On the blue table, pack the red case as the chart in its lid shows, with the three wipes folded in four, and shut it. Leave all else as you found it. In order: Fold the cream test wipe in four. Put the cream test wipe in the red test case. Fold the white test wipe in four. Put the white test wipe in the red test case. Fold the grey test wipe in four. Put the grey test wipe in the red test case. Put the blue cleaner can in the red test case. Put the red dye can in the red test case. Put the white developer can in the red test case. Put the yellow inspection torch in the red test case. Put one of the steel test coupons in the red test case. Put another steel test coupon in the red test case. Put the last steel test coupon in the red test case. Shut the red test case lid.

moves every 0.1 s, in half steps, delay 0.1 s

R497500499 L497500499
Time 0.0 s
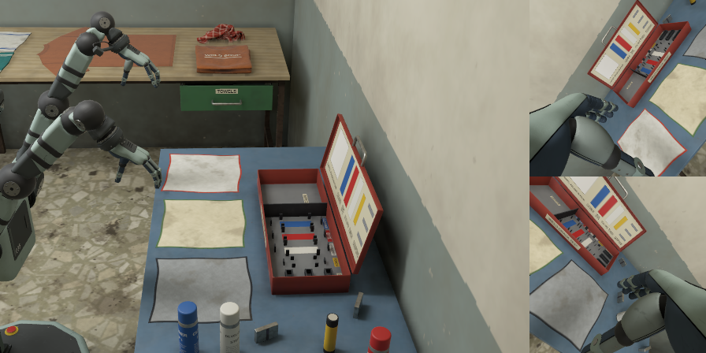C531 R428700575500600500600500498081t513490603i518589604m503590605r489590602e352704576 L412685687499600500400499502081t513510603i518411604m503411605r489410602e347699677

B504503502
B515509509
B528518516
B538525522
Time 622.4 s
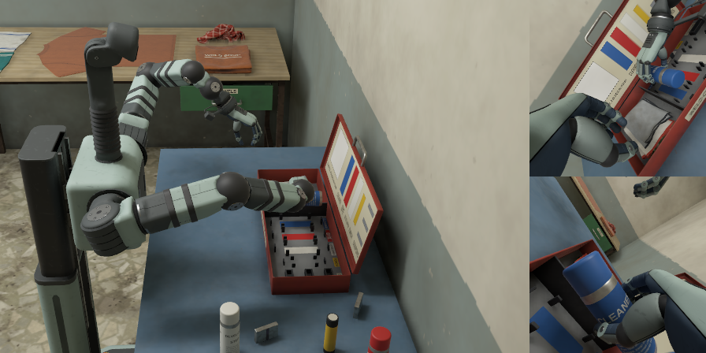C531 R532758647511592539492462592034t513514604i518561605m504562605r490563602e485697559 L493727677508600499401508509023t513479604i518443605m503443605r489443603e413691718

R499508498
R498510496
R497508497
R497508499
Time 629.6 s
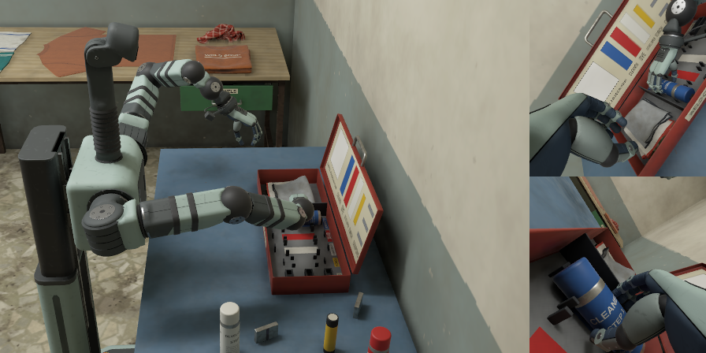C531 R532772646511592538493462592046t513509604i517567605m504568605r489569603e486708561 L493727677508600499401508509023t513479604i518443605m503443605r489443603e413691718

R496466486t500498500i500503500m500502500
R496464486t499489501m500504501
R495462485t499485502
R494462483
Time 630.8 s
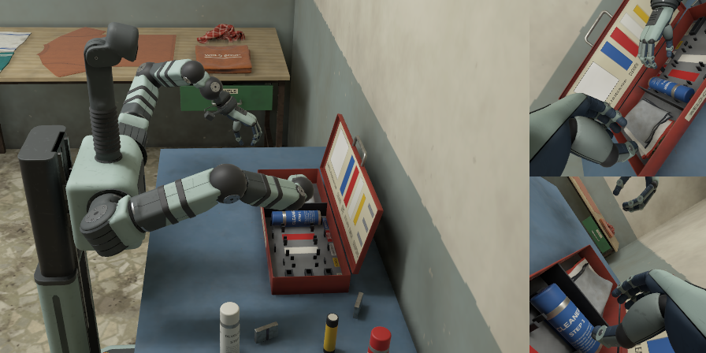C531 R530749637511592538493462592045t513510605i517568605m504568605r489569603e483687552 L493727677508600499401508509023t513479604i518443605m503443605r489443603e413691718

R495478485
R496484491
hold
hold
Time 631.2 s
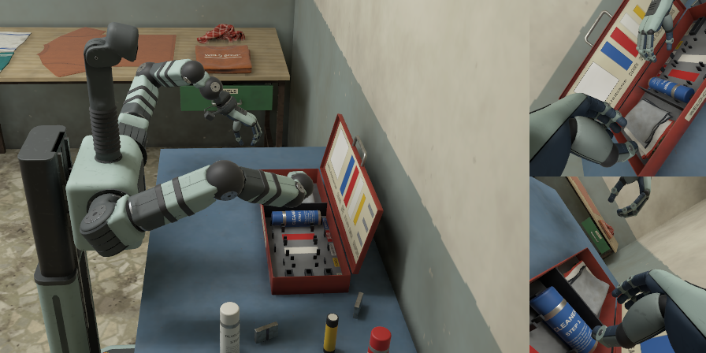C531 R529746634511592538493462592045t513510605i517568605m504568605r489569603e482684550 L493727677508600499401509509023t513479604i518443605m503443605r489443603e413691718

R500490480504506505500i500501500
R500482462508512507500t500496500i500504500m500504500r500504500
R500478452510514508500t500493500i500508500m500508500r500507500
R499478450513514509500t500490500i500510500m500510500r500510500
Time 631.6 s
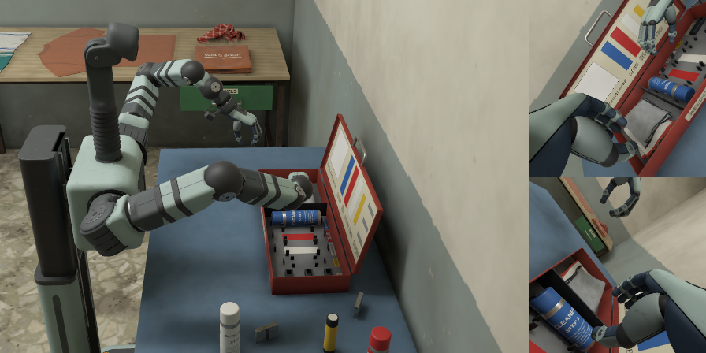C531 R530743630510591541500459591049t513509605i517570605m504570605r489571603e481682546 L493727677508600499401508509023t513479604i518443605m503443605r489443603e413691718

R500476452513514509500t500490500i500509500m500509500r500509500
R501476449511516510500m500506500
R501474445514518511500
R500474443514518511500t500499500
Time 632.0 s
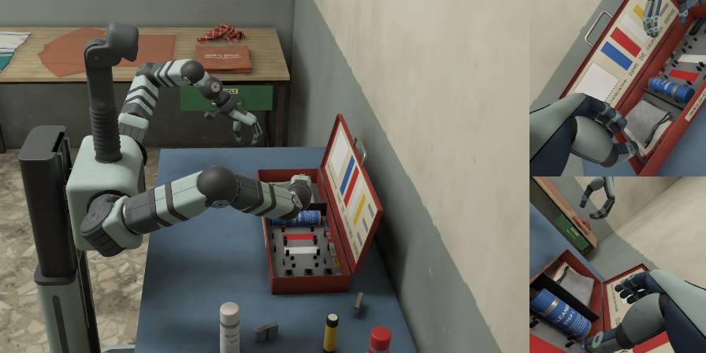C531 R530738619509587549514451586070t513498605i518580605m503580605r489580603e479678534 L493727677508600499401508509023t513479604i518443605m503443605r489443603e413691718

R500476438515518513500
R502478437515520513500e483504435
R501478436515520513500e479504435
R500480434517520514500
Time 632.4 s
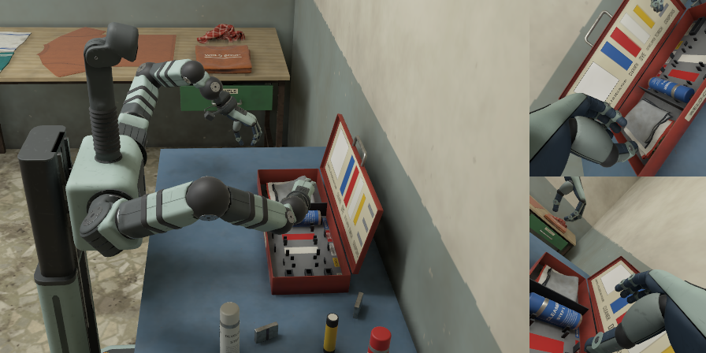C531 R531733606509582557531443576070t513497605i518580605m503581605r489581603e475677521 L493727677508600499401509509023t513479604i518443605m503443605r489443603e413691719

R501482431517522514500
R503484430516522515500
R502488428517522514500
R501492427517522514500
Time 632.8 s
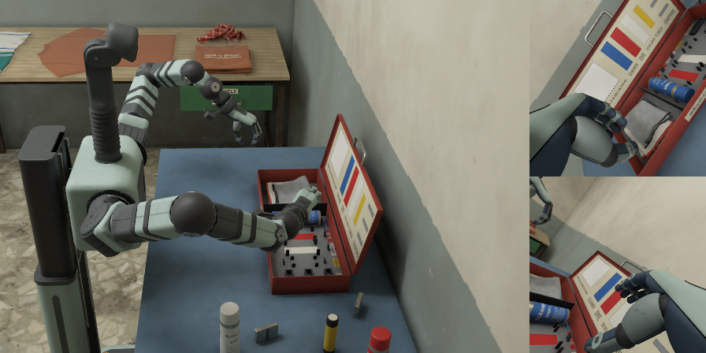C531 R532729591510575566549439562070t513497605i518580605m503581605r489581603e469678507 L493727677508600499401509509023t513479604i518443605m503443605r489443603e413691719

R503496426518524516500
R505498425518524516500
R503498426518524516500
R503498426518524516500
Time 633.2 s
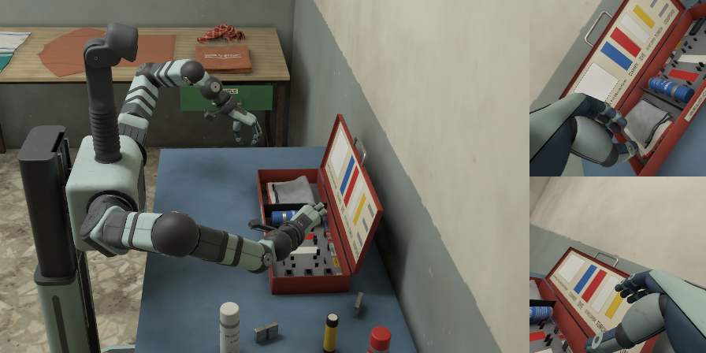C531 R533728575515566574566438542070t513497605i518580605m503581605r489581603e461682495 L493727677508600499401508509023t513479604i518443605m503443605r489443603e413691719

R505498425518524516500
R505500425518524516500
R504500423518524516500
R505498425518524516500
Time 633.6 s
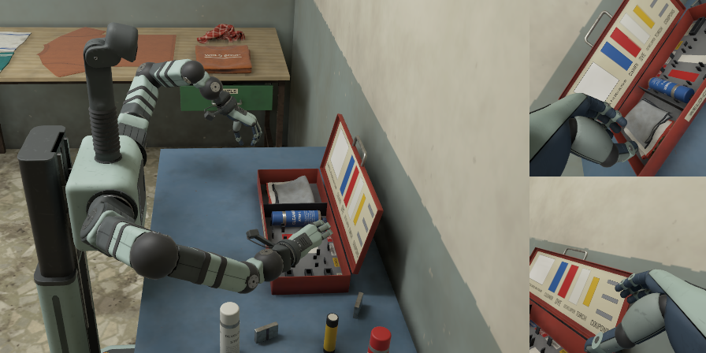C531 R535728558522557579580443520070t513497605i518580605m503581605r489581603e452687485 L493727677508600499401508509023t513479604i518443605m503443605r489443603e413691718

R505498425518526516500
R506498427518526516500
R506500427518524516500
R506500427517524514500
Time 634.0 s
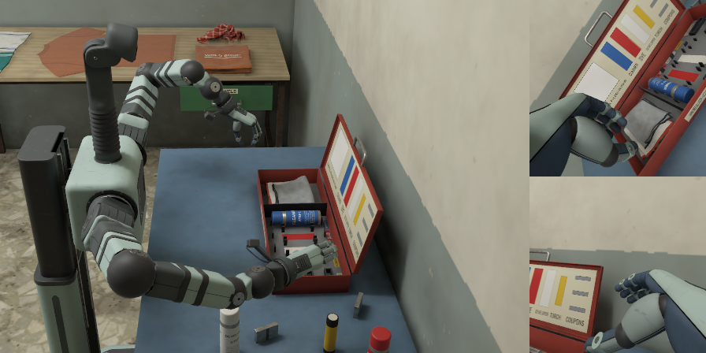C531 R537727542531549582588452495070t513497605i518580605m503581605r489581603e443692477 L493727677508600499401508509023t513479604i518443605m503443605r489443603e413691718

R506500427517524514500e461530478
R506500427518522516500e465530481
R507500429517522514500e473514488
R507500429515522513500e481490498
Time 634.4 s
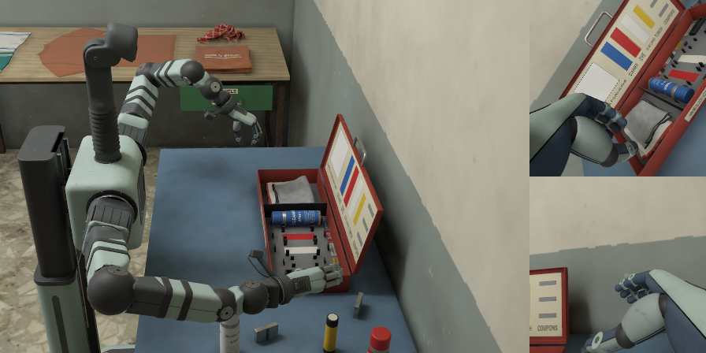C531 R539727525540541582590465474070t513497605i518580605m503581605r489581603e434698473 L493727677508600499401509509023t513479604i518443605m503443605r489443603e413691718

R507504430515520513500e493480503
R510510431514518511500e501478506
R512518435511516510500e510484507
R512524435511516510500e517488508
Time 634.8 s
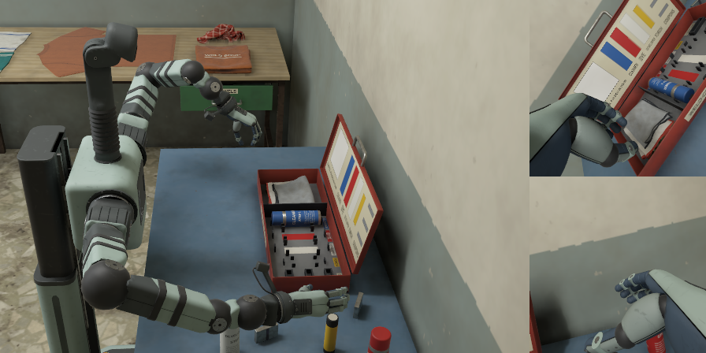C531 R542729509548536580587477457070t513497605i518580605m503581605r489581603e432695473 L493727677508600499401508509023t513479604i518443605m503443605r489443603e413691718

R513526437511516510500e522490510
R512528440510514508500e520502506
R513530443510514507500
R513530443510514508500
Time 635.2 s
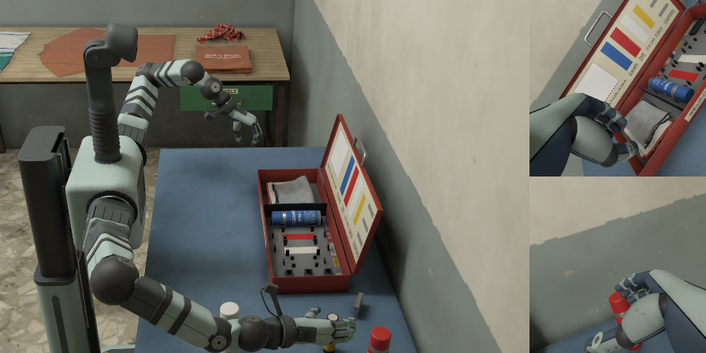C531 R545735495555533577583487446070t513497605i518580605m503581605r489581603e435694474 L493727677508600499401508509023t513479604i518443605m503443605r489443603e413691718

R512530446509512509500
R512528450508512507500
R511528453508512507500e509530496
R509524458507510506500
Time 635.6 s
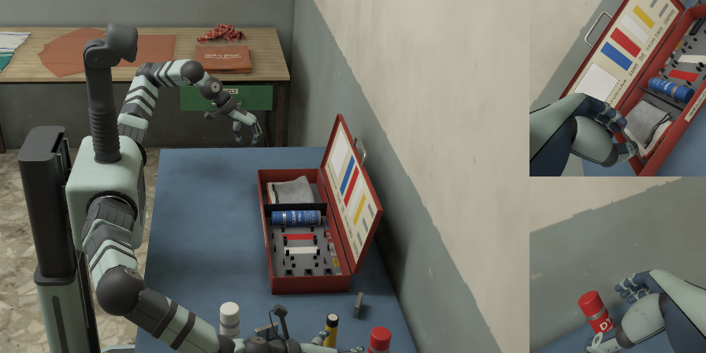C531 R549742484560531574578497438070t513497605i518580605m503581605r489581603e438699474 L493727677508600499401509509023t513479604i518443605m503443605r489443603e413691718

R504512476503506503500
R499502494
hold
hold
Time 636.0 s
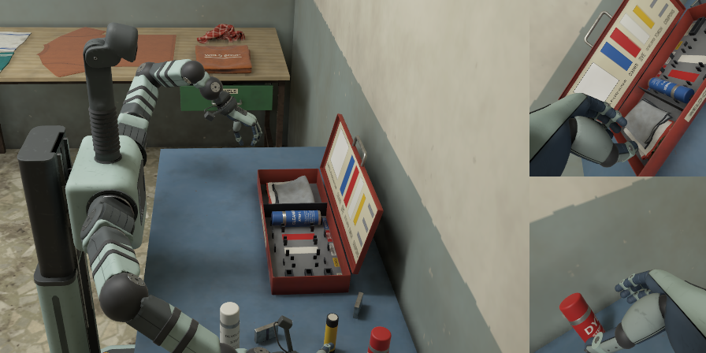C531 R550745479562531572576500435070t513497605i518580605m503581605r489581603e439703473 L493727677508600499401508509023t513479604i518443605m503443605r489443603e413691718

hold
hold
R497496503
R498496505
hold
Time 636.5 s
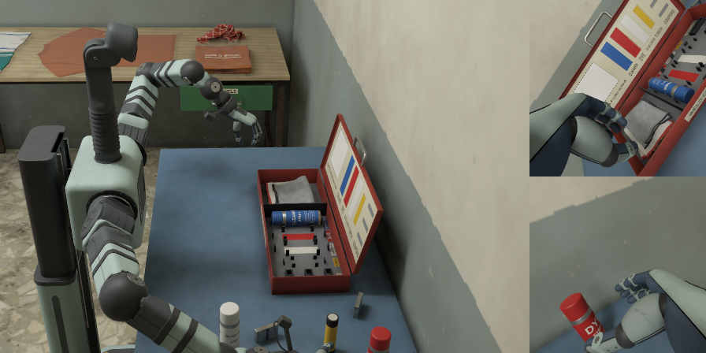C531 R550745479562531572576500435070t513497605i518580605m503581605r489581603e439703473 L493727677508600499401508509023t513479604i518443605m503443605r489443603e413691718

hold
hold
R503508503
R511520506
R517526508
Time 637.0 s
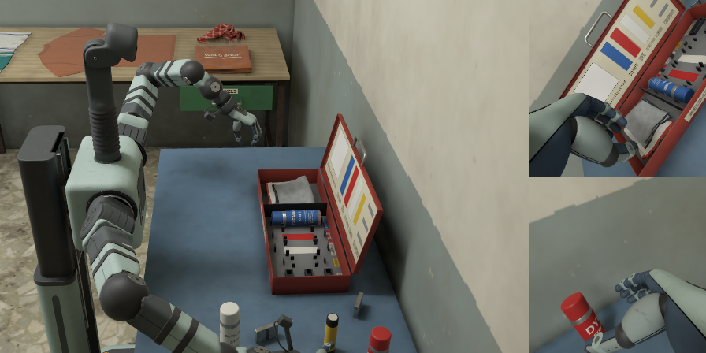C531 R551746480562531572576500435070t513497605i518580605m503581605r489581603e440703474 L493727677508600499401509509023t513479604i518443605m503443605r489443603e413691718

R519526509
R520528510
R522528514
R524526518
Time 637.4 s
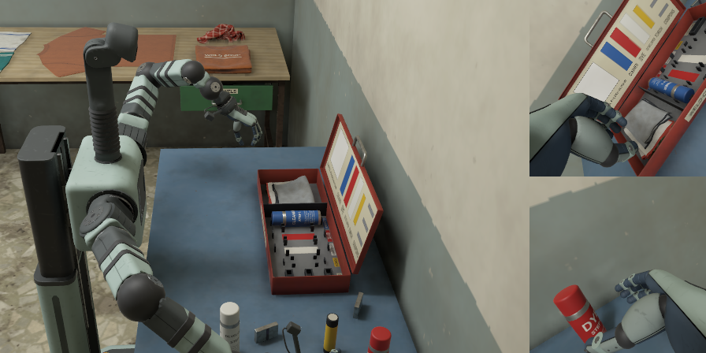C531 R556752481562531572576500435070t513497605i518580605m503581605r489581603e448706476 L493727677508600499401508509023t513479604i518443605m503443605r489443603e413691718

R524524520502502499500
R525522521
R526520523
R525516526
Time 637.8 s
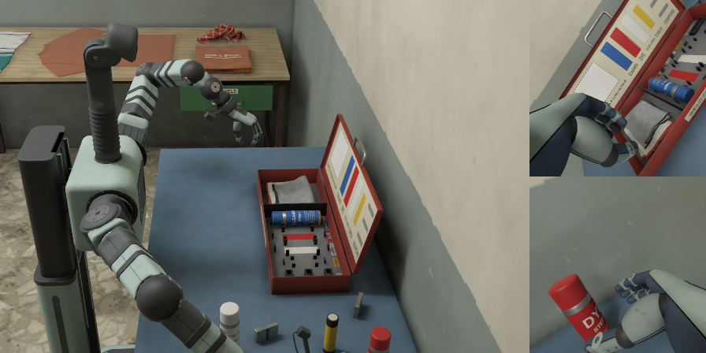C531 R562758485562530572576500435070t513497605i518580605m503581605r489581603e456709481 L493727677508600499401508509023t513479604i518443605m503443605r489443603e413691718

R523514527
R522510527
R520508528
R517506527
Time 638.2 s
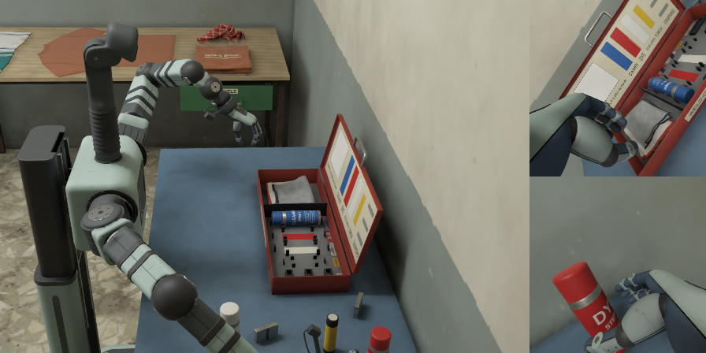C531 R567762491562530572576500435070t513497605i518580605m503581605r489581603e462712485 L493727677508600499401508509023t513479604i518443605m503443605r489443603e413691718

R513504523
R507500515
hold
hold
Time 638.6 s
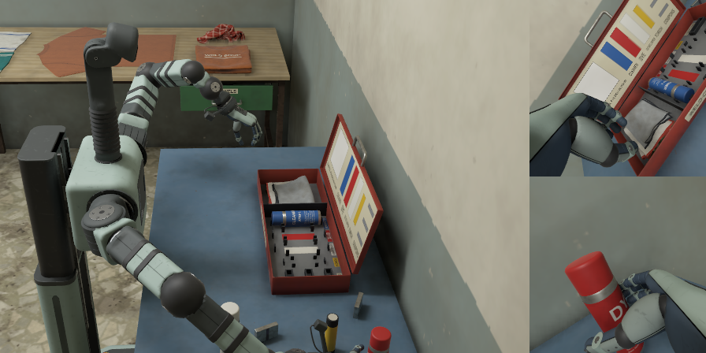C531 R571763496562530572576500435070t513497605i518580605m503581605r489581603e465713488 L493727677508600499401508509023t513479604i518443605m503443605r489443603e413691719

R497498499
Rt500501500i500498500m500499500
Rt500504500i500494500m500495500r500496500
Rt500508500i500491500m500492500r500493500
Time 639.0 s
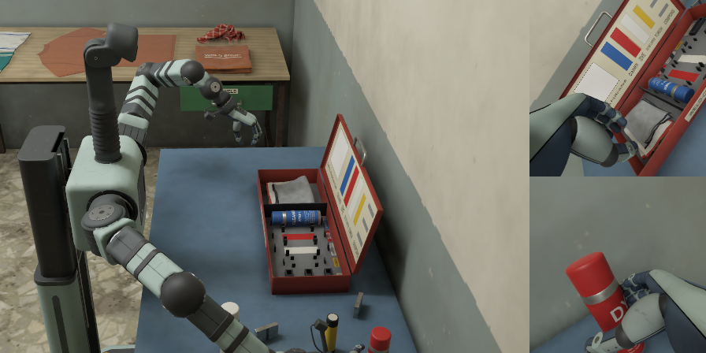C531 R571763496562530572576500435069t513498605i518579605m503580605r489581603e465713488 L493727677508600499401509509023t513479604i518443605m503443605r489443603e413691719

Rt500510500i500489500m500489500r500490500
Rt500510500i500489500m500489500r500489500
Rt500510500i500489500m500488500r500489500
Rt500510500i500495500m500490500r500489500
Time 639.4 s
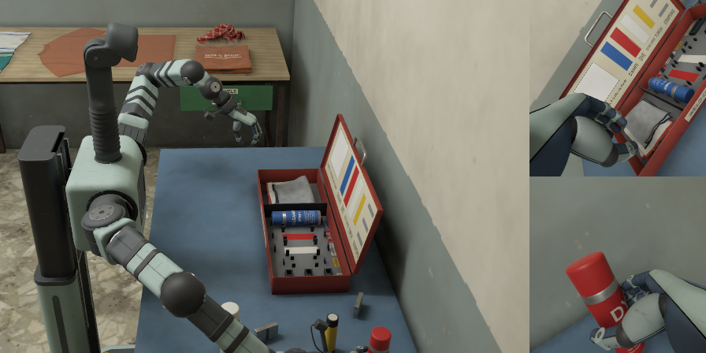C531 R571763496562530572576500435046t513509605i517567605m504568606r489569603e465713488 L493727677508600499401508509023t513479604i518443605m503443605r489443603e413691719

Rt500509500i500502500m500494500r500495499
Rt500508499i500496499m500498499r500495499
Rt501520496i500489498m500496498r500497499
Rt502528493i500483497m500492497r500496499
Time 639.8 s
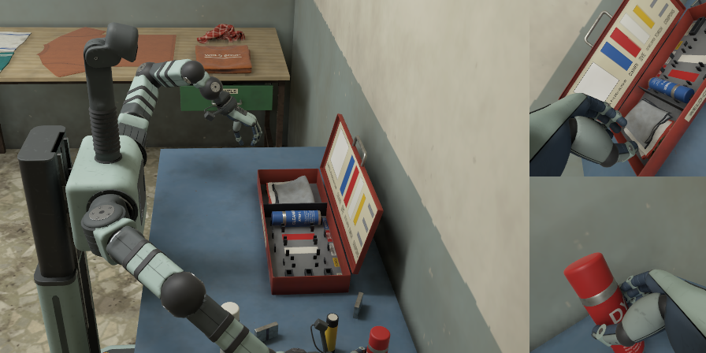C531 R571763496562530572576500435040t513512605i518564605m503565606r489564602e465713488 L493727677508600499401508509023t513479604i518443605m503443605r489443603e413691719

Ri500486497
Rt502529492i499483496m500489497
hold
Rt501529492
hold
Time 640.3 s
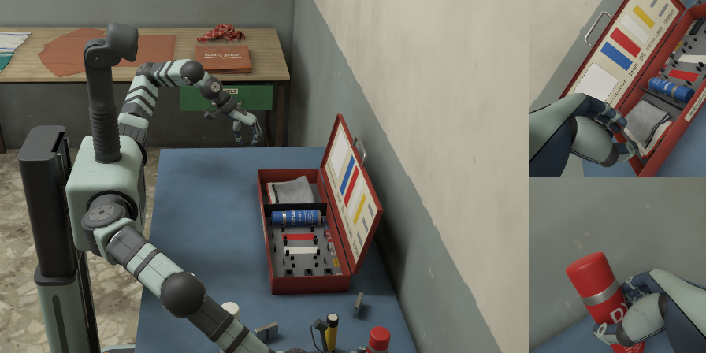C531 R571763496562530572576500435038t513513605i517563605m503564605r489564602e465713488 L493727677508600499401508509023t513479604i518443605m503443605r489443603e413691719

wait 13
Rt500529492
hold
hold
R498480501
R497460499
R498450501
R496448502
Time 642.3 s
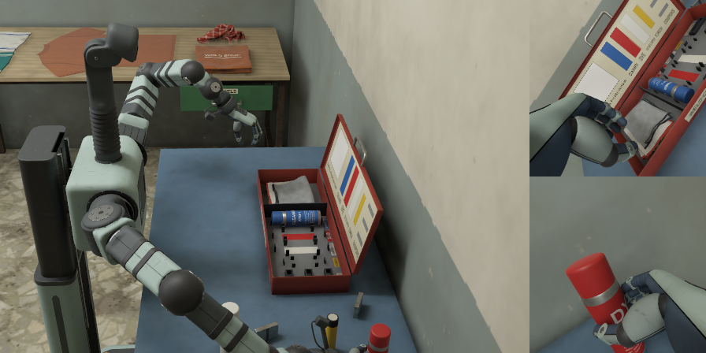C531 R571759496562530572576500435038t512513605i517563605m503564605r489564602e464710487 L493727677508600499401508509023t513479604i518443605m503443605r489443603e413691719

R493446503
R486446504
R479442507
R471438509
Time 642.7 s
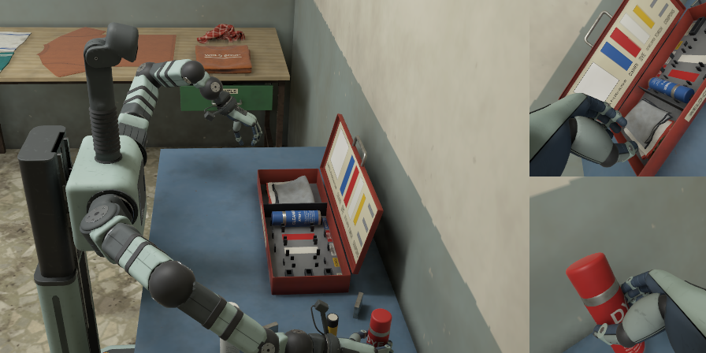C531 R570748496562530572576500435038t512513605i517563605m503564605r489564602e459703484 L493727677508600499401508509023t513479604i518443605m503443605r489443603e413691719

R466436513
R463440515
R464450517
R467460520498498501500
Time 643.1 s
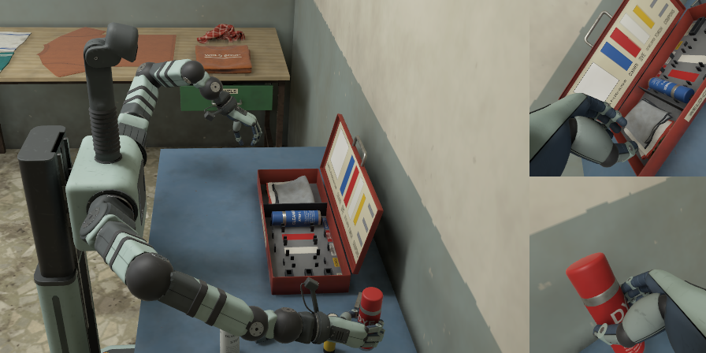C531 R563735499562530572576500434038t512513605i517563605m503564605r489564602e449695480 L493727677508600499401508509023t513479604i518443605m503443605r489443603e413691719

R473470523494492496500
R479478525490486492500
R479484527485484491500
R481484531482482489500
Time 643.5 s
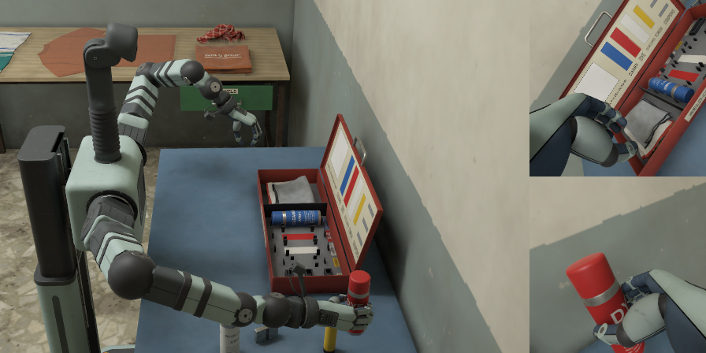C531 R557729503559532574579495439038t512513605i517563605m503564605r489564602e443693477 L493727677508600499401508509023t513479604i518443605m503443605r489443603e413691718

R479484536481480487500
R479484541482480489500
R481484544482480489500
R481486549482480489500
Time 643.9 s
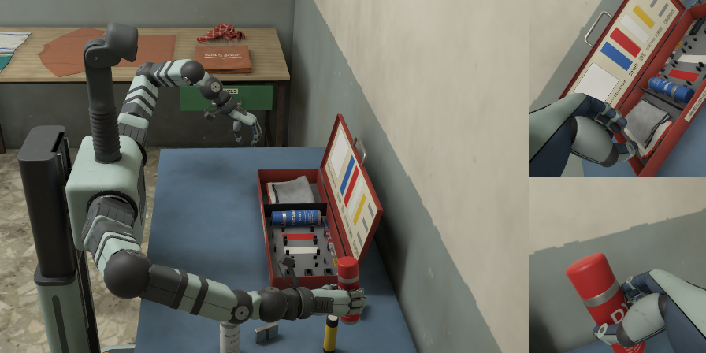C531 R553726511551538577586480452038t512513605i517562605m503564605r489564602e441691477 L493727677508600499401508509023t513479604i518443605m503443605r489443603e413691718

R481488550481478487500
R481488555481478487500
R482488557481480487500
R483488559481478487500e511488510
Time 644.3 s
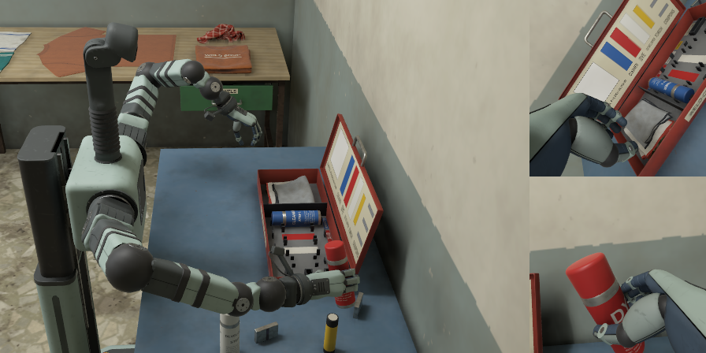C531 R549724522543545578589466471038t512513605i517562605m503564605r489564602e442688479 L493727677508600499401508509023t513479604i518443605m503443605r489443603e413691718

R484490560481478487500
R482492561479478488500
R482492561479478488500
R485492562481478487500
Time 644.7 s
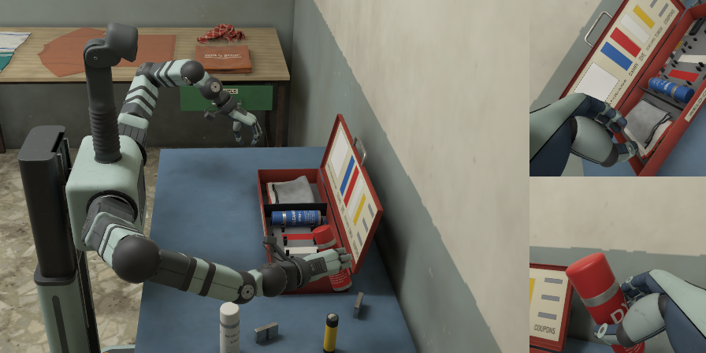C531 R546723536535554577589454492038t512513605i517562605m503564605r489564602e445685482 L493727677508600499401508509023t513479604i518443605m503443605r489443603e413691718

R487492561481478487500
R487494559478478486500
R487494557478478486500
R488496556479478488500
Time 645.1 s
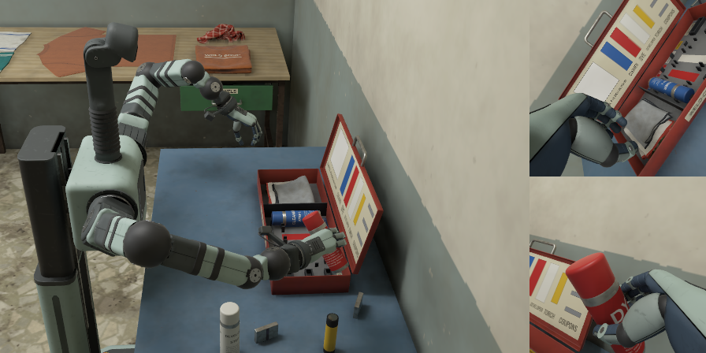C531 R543722549528563573583446514038t512513605i517562605m503564605r489564602e450680487 L493727677508600499401508509023t513479604i518443605m503443605r489443603e413691718

R489498553479478488500
R489498553480478485500
R488498554480478485500
R489500552479478488500
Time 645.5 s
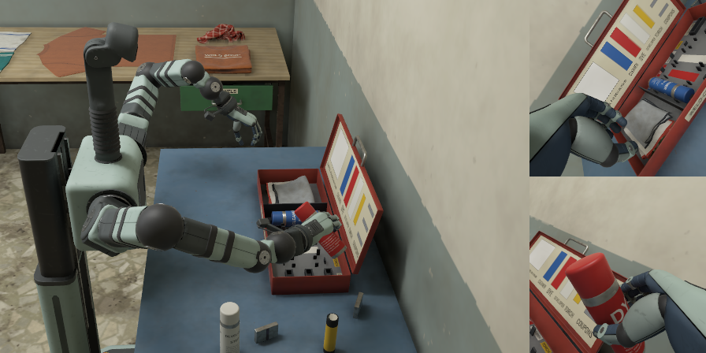C531 R541723561523572566573442537038t512513605i517562605m503564605r489564602e455675494 L493727677508600499401508509023t513479604i518443605m503443605r489443603e413691718

R489502552479478488500
R489504552481478487500
R489504552481478487500
R490506549481480487500
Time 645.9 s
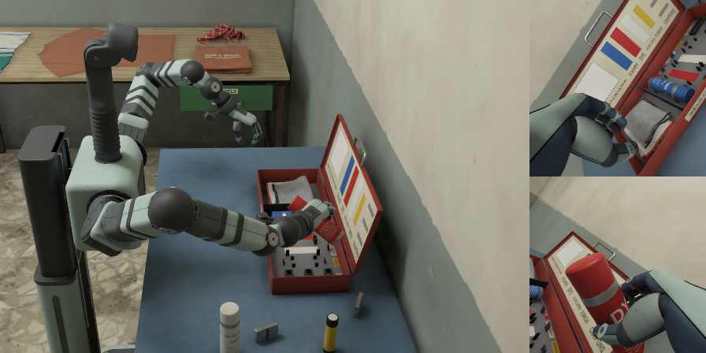C531 R538724573520579557559443558038t512513605i517562605m503564605r489564602e460671502 L493727677508600499401508509023t513479604i518443605m503443605r489443603e413691718

R490508549481480487500
R490508551479480488500
R490508551479480488500
R490508549481480487500
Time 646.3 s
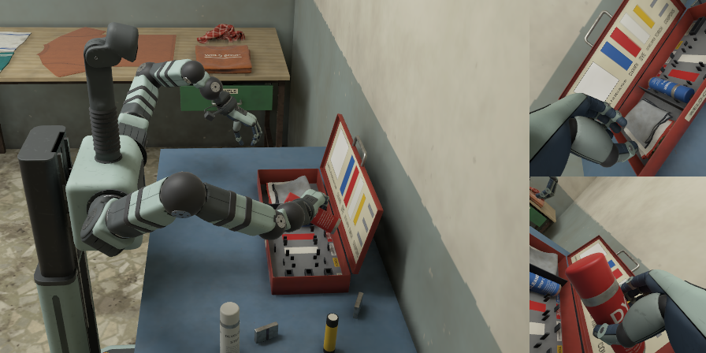C531 R537726584520586547543449575038t512513605i517562605m503564605r489564602e464668512 L493727677508600499401508509023t513479604i518443605m503443605r489443603e413691719

R491510546482480489500
R491512546482480489500
R491512546483480488500
R491512546483482488500
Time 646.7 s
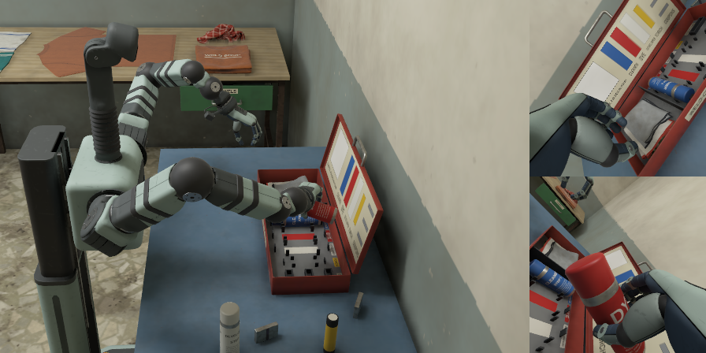C531 R535729595521590537526458587038t512513605i517562605m503564605r489564602e468666523 L493727677508600499401508509023t513479604i518443605m503443605r489443603e413691719

R492512545483482488500
R494512545483482488500
R493512543484484490500
R492514541485484491500
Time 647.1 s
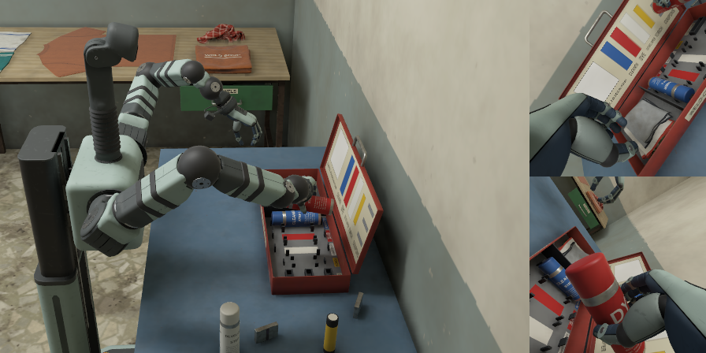C531 R534733605524593529510468594038t512513605i517562605m503564605r489564602e470666534 L493727677508600499401508509023t513479604i518443605m503443605r489443603e413691719

R493518538489488494500
R495522537494494496500
R496526539496496495500
R495530537496496495500
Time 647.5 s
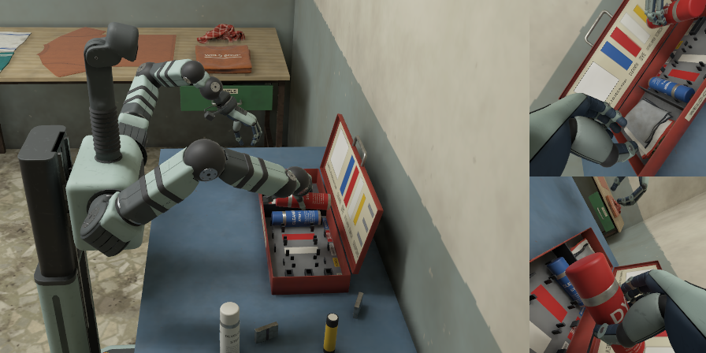C531 R533737615527594523500477597038t512513605i517562605m503564605r489564602e472667544 L493727677508600499401509509023t513479604i518443605m503443605r489443603e413691718

R496534535497496497500
R496538535497496497500
R498538534497496497500
R497538532497496497500
